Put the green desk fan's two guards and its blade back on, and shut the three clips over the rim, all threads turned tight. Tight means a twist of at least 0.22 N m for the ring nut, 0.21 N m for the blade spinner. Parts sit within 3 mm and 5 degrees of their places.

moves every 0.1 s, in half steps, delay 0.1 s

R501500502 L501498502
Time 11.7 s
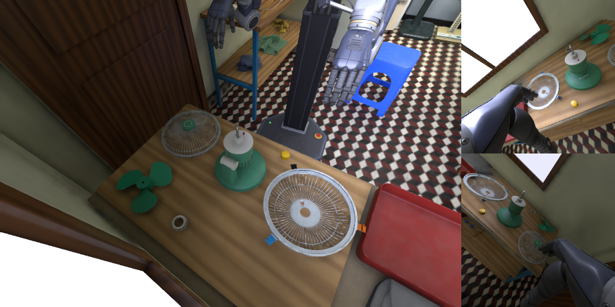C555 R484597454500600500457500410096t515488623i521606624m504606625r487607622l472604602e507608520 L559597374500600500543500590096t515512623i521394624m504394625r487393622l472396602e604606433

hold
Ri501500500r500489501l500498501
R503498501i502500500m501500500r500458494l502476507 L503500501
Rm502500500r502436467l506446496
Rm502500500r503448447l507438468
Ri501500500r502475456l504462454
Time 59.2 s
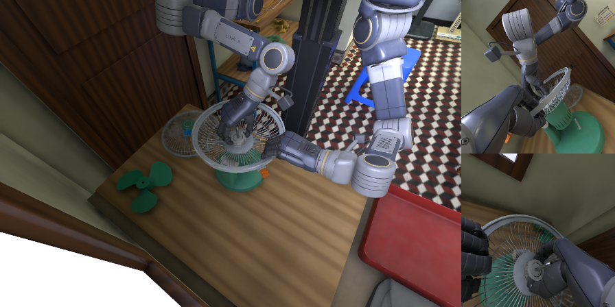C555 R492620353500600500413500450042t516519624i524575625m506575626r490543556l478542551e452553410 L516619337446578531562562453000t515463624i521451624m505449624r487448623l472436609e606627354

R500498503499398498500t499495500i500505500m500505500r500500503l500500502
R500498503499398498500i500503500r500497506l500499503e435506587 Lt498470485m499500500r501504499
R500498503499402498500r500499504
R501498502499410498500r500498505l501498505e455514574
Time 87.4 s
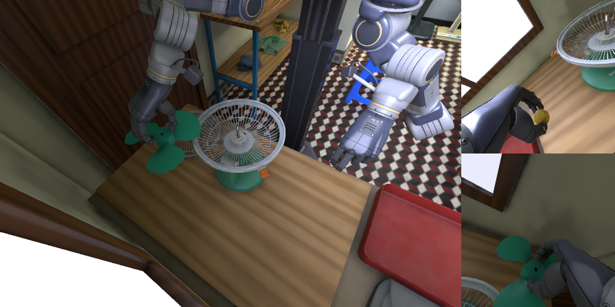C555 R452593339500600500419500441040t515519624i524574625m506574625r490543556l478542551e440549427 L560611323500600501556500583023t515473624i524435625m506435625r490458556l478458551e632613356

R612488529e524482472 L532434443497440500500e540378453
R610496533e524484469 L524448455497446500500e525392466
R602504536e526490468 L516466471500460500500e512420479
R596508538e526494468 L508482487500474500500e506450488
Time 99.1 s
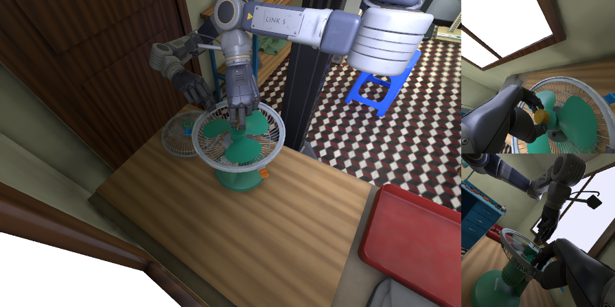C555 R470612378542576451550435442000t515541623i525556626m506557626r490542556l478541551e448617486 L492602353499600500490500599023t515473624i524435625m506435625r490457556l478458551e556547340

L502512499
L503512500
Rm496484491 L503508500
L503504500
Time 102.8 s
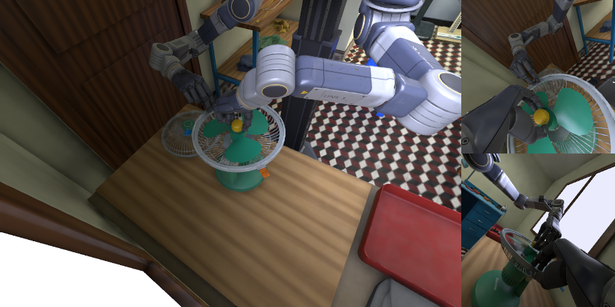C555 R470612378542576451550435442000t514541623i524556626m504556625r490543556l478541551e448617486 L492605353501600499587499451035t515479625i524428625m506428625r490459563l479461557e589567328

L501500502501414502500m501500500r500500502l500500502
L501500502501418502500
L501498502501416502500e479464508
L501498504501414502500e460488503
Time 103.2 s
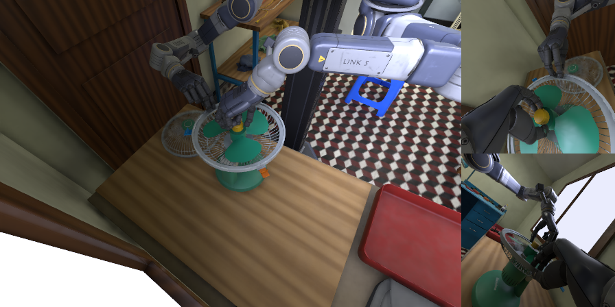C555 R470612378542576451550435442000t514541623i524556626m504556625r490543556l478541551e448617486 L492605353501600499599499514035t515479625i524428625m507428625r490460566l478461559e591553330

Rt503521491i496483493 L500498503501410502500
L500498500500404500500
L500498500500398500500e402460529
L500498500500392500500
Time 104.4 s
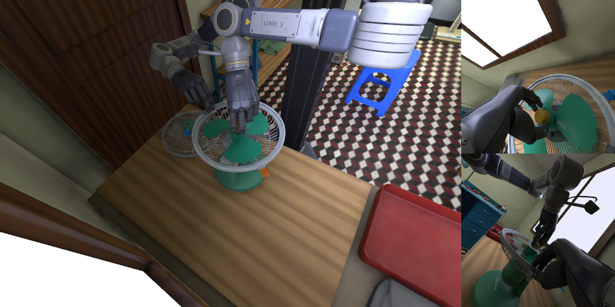C555 R470612378542576451550435442000t513541623i522555626m504556625r490543556l478541551e448617486 L492605353500600499489501599034t515478625i524429625m507429625r490460566l478461559e556545341

Lt500495500i500504500m500504500
Lt500497499i499501500m500502499
Lt501486496i499506498m499507497r500500498l501500499
L501498502500504500500t502476492i498510497m499511495r500500497l501500497e503494500
L501498502500534500500t502473491i499512497m499512495e529490488
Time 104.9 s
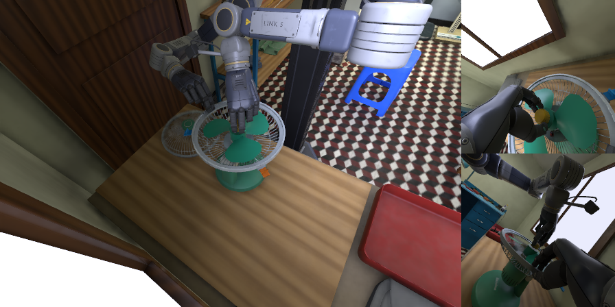C555 R470612378542576451550435442000t513541623i522555626m504556625r490543556l478541551e448617486 L492605353500600500489500599025t515473624i524433625m506433625r490460565l479461559e556545341

L502498499501574502500t503473491i498513497m500513495r500500497
L503498500501594502500m500513495r500500497l501499498e585524456
L503498500500598500500t502475491l501499498
L501500502500600500500t501477492i499512496m499511496r500500497l500499498
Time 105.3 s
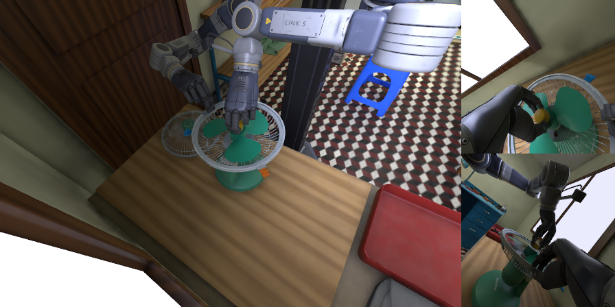C555 R470612378542576451550435442000t513541623i522555626m504556625r490543556l478541551e448617486 L492605353500600500543500590024t516472624i523433625m506434625r491460561l479460555e572548334

L501500502500600500500t501479493i499510497m500510497l500500498
L501498502500596500500t501481494m500509497r499500497l500500498e582548479
L501498502500594500500i499509498l500500498
L501500502500590500500t500482495r500499498l500499498
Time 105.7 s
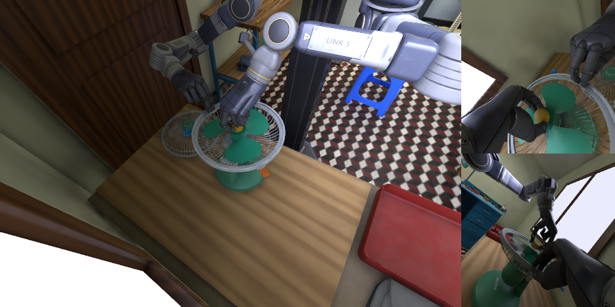C555 R470612378542576451550435442000t513541623i522555626m504556625r490543556l478541551e448617486 L492605353501600500589499545024t516472624i524433625m506433625r490460559l479460553e586556329

L501498502501588502500t500483495m500509497
Re499502496 L500498503500590500500i499508498m500508497l500499499e495558496
Rt503520491i499483492m501484491 L501500502500592500500t500484495r499499499l500499499
L502500503500594500500i499507498
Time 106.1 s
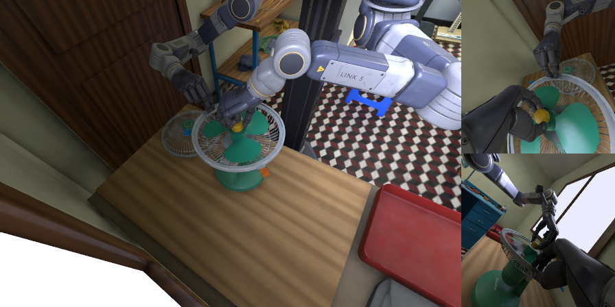C555 R470612378542576451550435442000t513541623i522555626m504556625r490543556l478541551e448617486 L492605353500600500596500471024t515473624i524433625m506434625r491459557l478459551e589572327

L501500504498598501500r499498499e434528505
Rt503522491i493485494 L501500504497600500500t501483495
L502500503499602498500t501481494i499508498m500508497e411484515
L502498503500602500500t501480494i499509498m500509497
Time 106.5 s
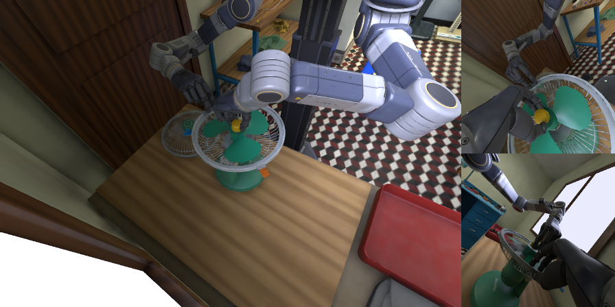C555 R470612378542576451550435442000t513539624i526554626m503555625r490543556l478541551e448617486 L492605353500600500551500414024t515473624i524433625m506434625r490457556l478458551e573575329

Ri496484493 L501498502500600500500t501479494e404478529
L502498503499588498500t501486496i499506498m500506498
L502498503497552500500t500497499i500501499m500501499e454480522
Lt500501500i500499500m500499500
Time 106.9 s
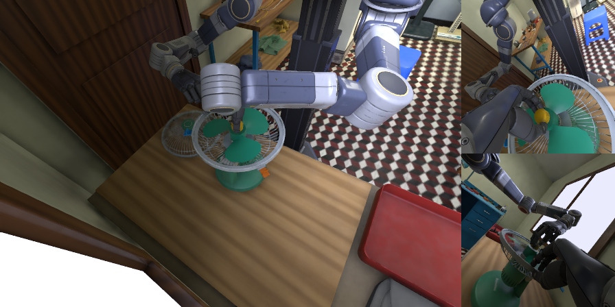C555 R470612378543576451550435442000t513540624i526554626m503555625r490543556l478541551e448617486 L492605353500600501486501401025t516473624i524433625m506434625r490457556l478458551e557571335

Lt499502500i500497500m500497500
Ri494484492 Lt499503500i500496500m500496500
hold
Li500499500
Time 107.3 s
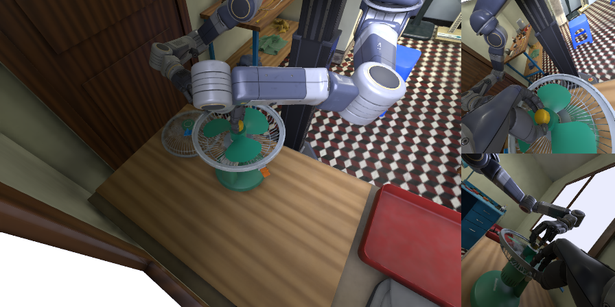C555 R470612378542576451550435442000t513540624i526554626m503555625r490543556l478541551e448617486 L492605353500600500483500401030t515476624i524431625m506431625r490457556l478458551e557570335

Lt500501500m500499500r500501504l500501503
Ri494483492 Li500500501m500499500
L503500500500470500500r500502507l501502506e523502488
Rt504522490i492482491e496496498 L501500502500430500500l500501503
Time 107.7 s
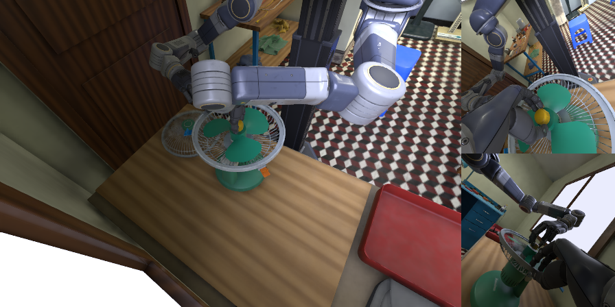C555 R470612378543576451549435442000t514539624i530553625m503555625r490543556l478541551e448617486 L492605353500600500492500400034t515478624i524429626m506429625r490459560l478460554e559570334

R504506502501498502500 L503500500500406500500r500499503
L503498500501400502500r500500502l500500502e597508472
L503498500501400502500r500500502
L503498500500400503500r500501503e589484488
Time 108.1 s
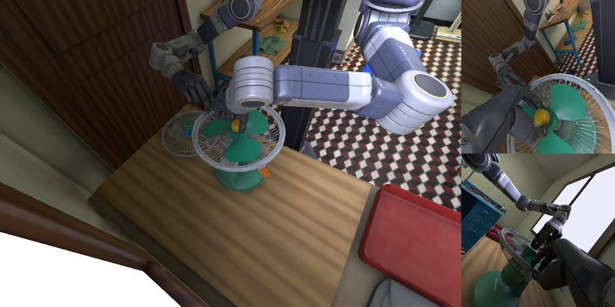C555 R470612378543576451550435442000t513539623i527554625m503555625r490543556l478541551e447616486 L492605353501600500561499421034t515478624i524429626m506429625r490459564l478460557e579572328

L501498502500400503500r500500501l501500502
Ri493481490 L502498503501404502500r500501501e560442503
L501498502501410502500e541412512
L501500502500414500500
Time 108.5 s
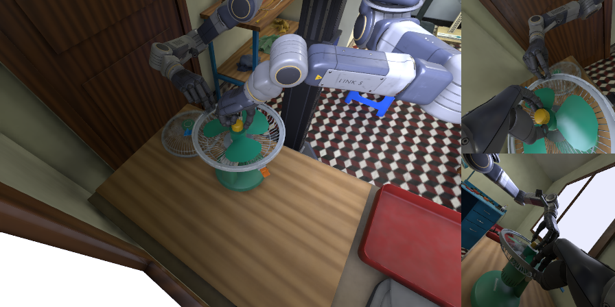C555 R470612378543576451550435442000t513539623i522554625m503555625r490543556l478541551e447616486 L492605353500600499598500481034t515478624i524429626m506429625r490460566l479460559e593559329

Rt505523491i497483492m502485491 L500500503500418500500e492456509
L500498503501418502500e470508497
Rm501486492 L500498500501414502500e451522494
Rt503524490i491481490m497492496 L500498500501406502500
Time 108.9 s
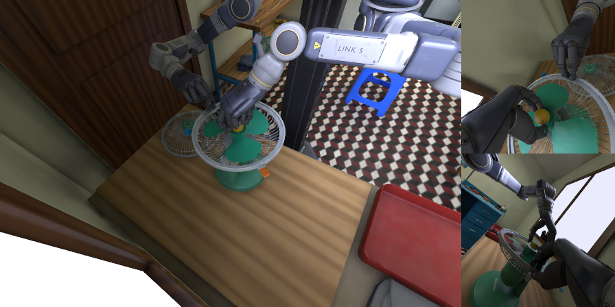C555 R469611378542576451550435442000t515539624i528553625m509553624r490543556l478541551e447616486 L492605353500600500591500542034t515478624i524429626m506429625r490460566l479460559e587555329

L500498503500402500500
L500498503500400500500
Ri493481490m498490495 L501498502500398500500e400476533
L503500500499398498500e401472542
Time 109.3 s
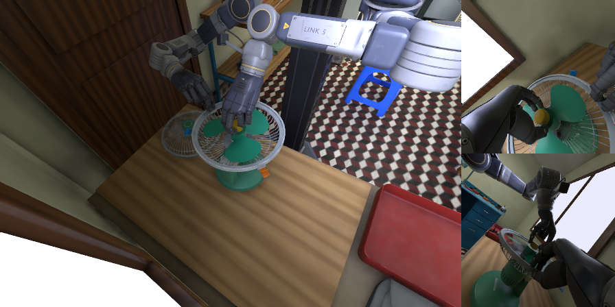C555 R470612378542576451550435442000t514540624i525554625m507555625r490543556l478541551e447616486 L492605353499600500537500593034t515478624i524429626m506429625r490460566l479460559e568549334

L503500500499402498500e410484543
Rt505523490i496482492 L501498502499434498500
L503498500502474499500
L504500499
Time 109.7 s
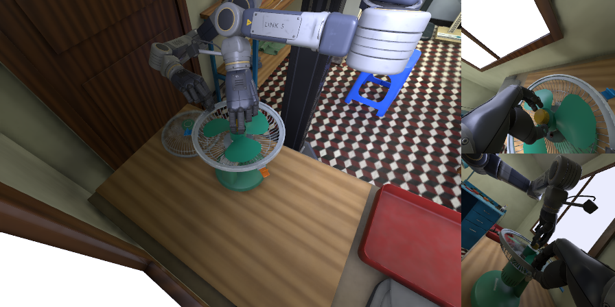C555 R470612378543576451550435442000t514540624i523554625m508555625r490543556l478541551e447616486 L492605353500600499490501599034t515478624i524429626m506429625r490460566l479460559e556547340

L504500499500500500500t500497500i499504499m500502500
Lt500495500i499506499m500504500
Lt500495500i500506500m500504500
Lt500499500m500504500
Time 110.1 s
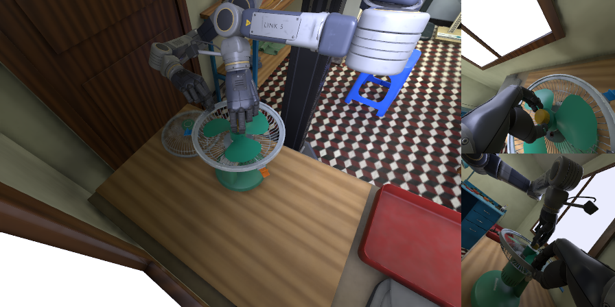C555 R470612378543576451550435442000t514540624i523554625m508555625r490543556l478541551e447616486 L492605353500600500489500599028t515475624i523433625m506431625r490460566l479460559e555547340

Lt500494498i500502499m500502499
Lt501484496i499506498m500505498r500500497l500500498
L501500502500502500500t502476492i498510496m499509496
L503500500500534500500t502478493r500500497l501500497
L503498500500574500500t502481495i498509498m500508498r500500497e564494472
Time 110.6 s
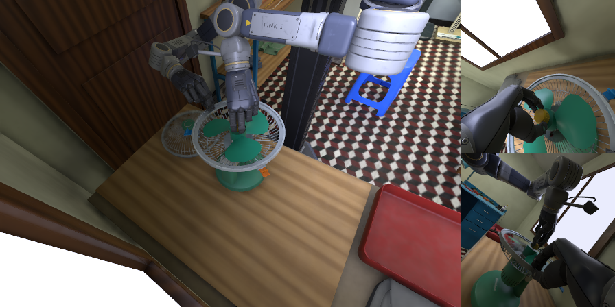C555 R469612378543576451550435443000t514541624i523554626m508555625r490543556l478541551e447616486 L492605353500600500500500600024t515472624i524434625m506433624r490460563l479460557e558547339

Rt505522490m497488494 L504498499500594500500t502482495m500508498r500500497l501499498e588496467
L503498498500598500500t502479494i499511497m500509497r500500497l500500498
L502500499500600500500t501477492i499512496m500510496r500500497l500500498e598528467
L502500499501600502500t501476492i499513496m500510496l500500498
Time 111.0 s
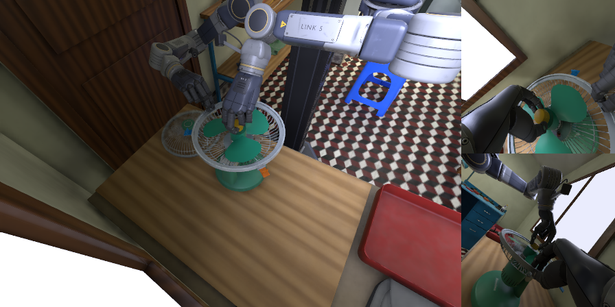C555 R470612378543576451550435443000t514541623i523554626m505555625r490543556l478541551e447616486 L492605353501600499567500574024t516473624i524434625m506434624r490460560l479460554e577549332

Rt506522490i497482491m501487493 L503500500501596502500t501477493i498511497r500499497l500499498e580550480
L503498500500590500500t501478493m500509497l500499498
L500498500502586499500
Ri500484492m497489494 L500500500503586500500t501480494m500508497r500499499l500499498e517560492
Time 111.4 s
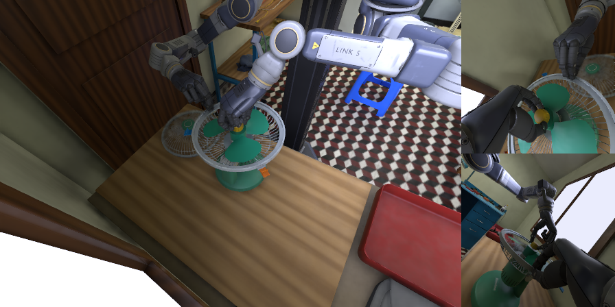C555 R470612378543576451550435443000t514540623i519554625m509555624r490543556l478541551e447616486 L492605353501600499598500522024t516472624i523434625m506433625r490460557l478459552e589558329

L501500502501588502500t500483495i499509498m500507498
R503506500 L500500500500592500500t500482495r500499499
L500500500499596498500t500487496i499507498m500505498r500499499
L501500502500598500500t500488497e435528504
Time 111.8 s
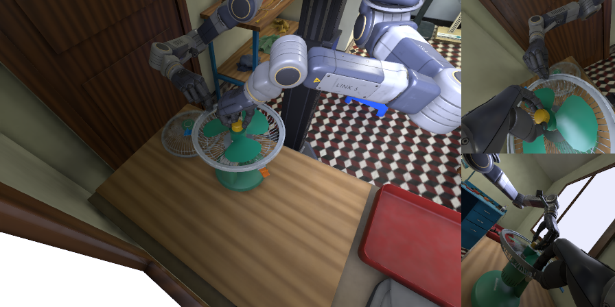C555 R470612378542576451550435443000t514541623i518554624m506555624r490543556l478541551e447616486 L492605353500600500585500448024t515473624i524434625m506433625r490458556l478458551e586574328

L501500502500600500500t500486496r500498499
Rt505522490i502484493m499488494 L501500502498600501500t500483495i499508497m500506498
L501500502498600501500t501479494i499510497m500508498e401490522
L501500502499600498500t501478493i499511497m500509497
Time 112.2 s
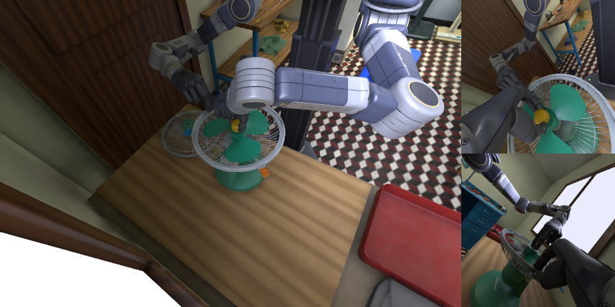C555 R470612378543576451550435443000t514541623i518554625m505555624r490543556l478541551e447616486 L492605353499600500527500404024t515473624i524434625m506434625r490457555l478458550e569575331

Re500500500 L501500502499592498500t501484496i499508498m500506498e412468533
L501498502497556500500t500495499i499502499m500502499
L502498503497510500500t500501500i499499500m500499500
Rt504521491 L503500500497458500500t499502500i500497500m500497500e537506482
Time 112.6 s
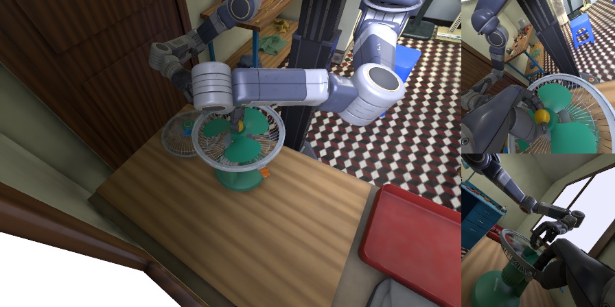C555 R470612378543576451550435443000t513541623i518554625m505555625r490543556l478541551e447616486 L492605353500600500486500401026t516475624i524434625m506434625r490457555l478458550e557571335

L503500500497418500500t499503500i500496500m500496500
L504500499500402500500e594510469
L504498499501400502500i500499500
L503500500500398500500r500501501l500501501e594494482
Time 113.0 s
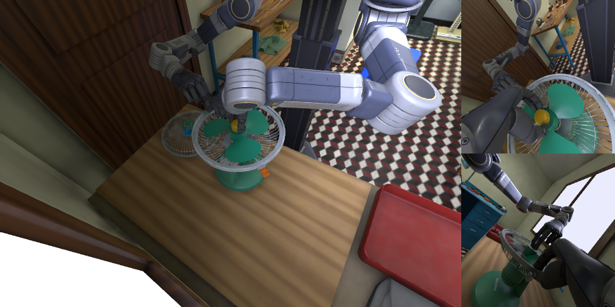C555 R470612378543576451550435443000t513541623i518554625m505555625r490543556l478541551e447616486 L492605353500600500543499410032t515477624i524430625m506430625r490457555l478458550e571573330

L502500499500400500500i500499501r500501502l501503503
L502500499500404503500m500499501r500502506l500501504
Rt503521491i502483493 L501500502500408503500r500501504l500501503e554446502
L501498502501412502500i500499500r500502507l501500506
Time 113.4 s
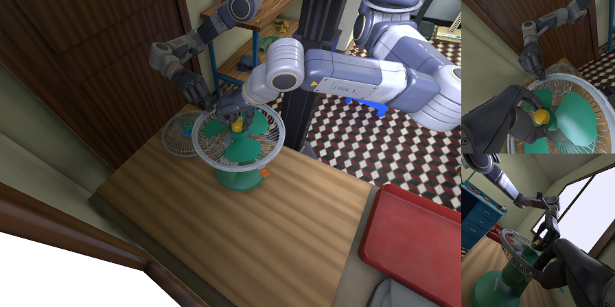C555 R470612378543576451550435443000t513541623i519554625m505555625r490543556l478541551e447616486 L492606353500600499596500471034t515478624i524429626m506429625r490459560l478460554e591566328

L501498502500416500500
Ri497486494 L501500502500416500500r500501505
L502500503501416502500e465474506
L503500500501414502500l500500501e446504501
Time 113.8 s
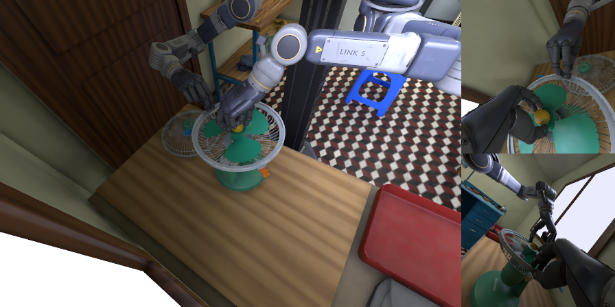C555 R469611378543576451550435443000t513541623i522554625m505554624r490543556l478541551e447616486 L492606353500600499594500533034t515478624i524428626m506429626r490460566l479461559e589553330

Rt502517493i498487494m501490495 L500498500501408502500
Rt501511496i499489496m501493497r500500501l500500501 L500498500500402500500
Rt501506498i500492497m501495498r500499502 L500498500500400500500e400466530
Ri500493497r500499503l501499502 L500500500500398500500
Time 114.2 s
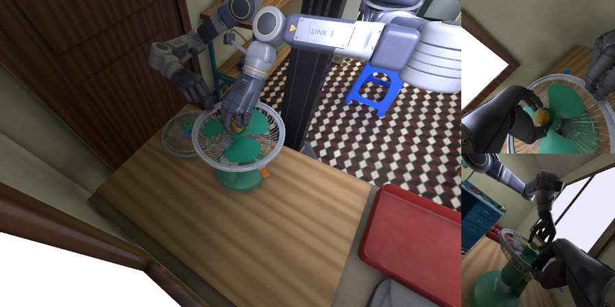C555 R469611378542576451550435443000t513541623i523554626m506555625r490543557l478541551e447616486 L492605353499600500550500587034t515478624i524428626m506429626r490460566l479461560e571549333

L503500500502398499500e404480542
Rr500499502l501499502 L504500502502408499500
Rt500508497i498492497m499493497 L504498502499446498500
Rt500509497i498491497m499492497 Le484498509
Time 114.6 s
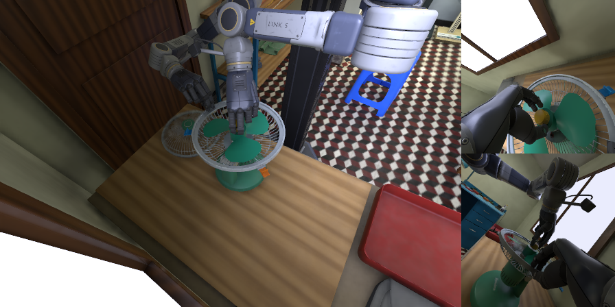C555 R469611378543576451550435443000t514541623i524555625m507555625r490542559l479540554e447616486 L492605353500600499490501600034t515478624i524428626m506429626r490460566l479461560e556547340

Rt500510496i498490496m499492496 L504500499500498500500
Rt501511496m499491496r500500499 Lt500495500i500506500m500505500
Rt501512496
Rt501513495i497490496l500501499 Lt500495500i500506500m500506500
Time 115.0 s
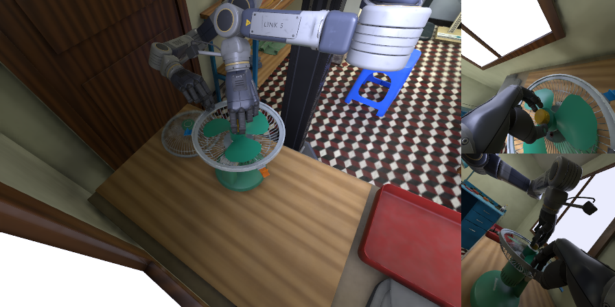C555 R469611378542576451550435443000t514541623i524554625m506555625r490541559l479540554e447616486 L492605353500600499489501599030t515476625i524431626m506431626r490460566l479461560e555546341

Lt501496499i500502499m500501499
Lt501487496i499506498m500505497r500500498l500500498
Lt502478493i498510497m500509496r500500497
L503498500500510500500t502478493i498511497l501500497
L503498500500546500500t503475492i498512496m500511496r500500497
Rt502513495i498488495m499490495r500501499 L502498499500582500500i498513496r500500497l501500498e570496470
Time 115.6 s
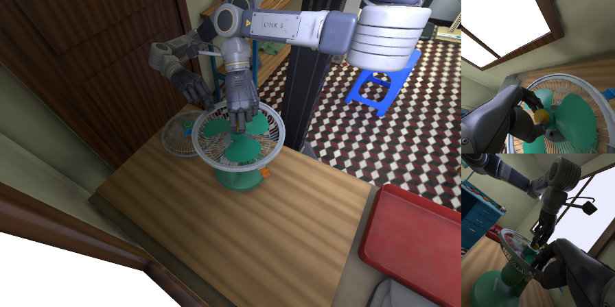C555 R469611378543576451550435443000t514542623i523555625m506555625r490541558l478541553e447616486 L492606353500600500497500600024t515473624i524433625m506434625r491460563l479461557e559546339

L503498500500596500500t503474491i498514496m500512495l500500498
L503498500500598500500t502475491i499513496m500511496r500500497l500500498e593542457
Rt502514494m500491496 L503498500503600500500t502477492i499512496m500510496l500500498
L503498500501600502500t501478493i498512497m500510497r500500497l500500498
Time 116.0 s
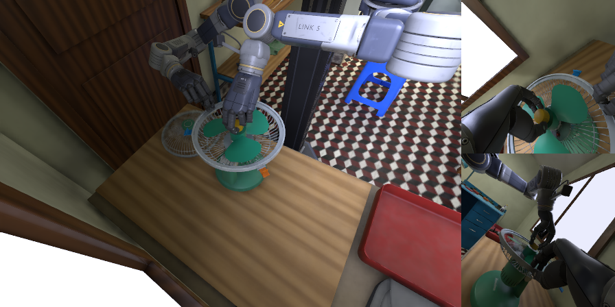C555 R469611378542576451550435443000t514541623i525554625m506555624r490542558l478541553e447616486 L492606353501600500564500577023t516472624i524434625m506434625r491460560l479460555e579553331

L501498502500596500500t501480494i498510497m500509497l500499498e572550483
L501498502500592500500t500482495m500508498r499499498l500499498
L501500502500590500500t500483495i499509497m500507497
L501500502500588500500t500484496i499508498l500499499
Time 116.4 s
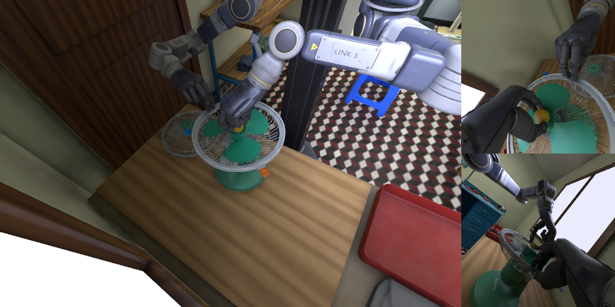C555 R469611378542576451550435442000t514541623i525554625m507555624r490542558l478541553e447616486 L492606353500600500599500516024t515473624i524434625m506434625r490460558l479460552e591565328

L501498502500588500500t501485496m500506498r500499499l500499499e488556497
L501498502498592501500
Rt503514495 L501500502498598501500t501484495r500498499e447532503
L501500502500600500500
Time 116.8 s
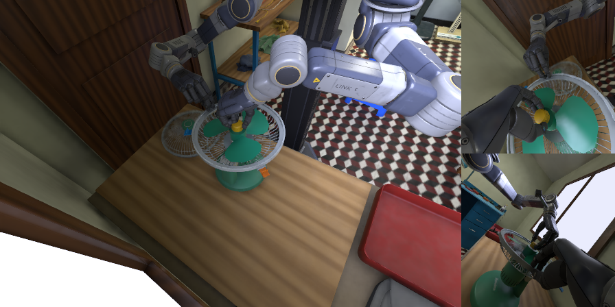C555 R469611378542576451550435442000t514541623i525554625m507555624r490542558l478541553e447616486 L492606353500600500587500450024t516473624i524434625m506434625r490459557l478458551e585575328

L501500502500600500500e418506511
L501500502500600500500t500483495i498509498m500507497e412482516
L502498503497600500500t500481494m500508497
L502498503497600500500t500480494i498510497e401474532
